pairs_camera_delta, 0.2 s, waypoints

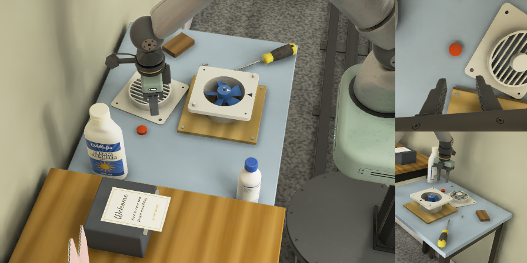R -108 -70 1496, 1 64 77, -12 -76 64, 42. Camera 1932, 0 -64 -77

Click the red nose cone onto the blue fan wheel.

position x=-30 y=+25 z=+14 rotation rx=+0.1 ry=-0.3 rz=+0.2
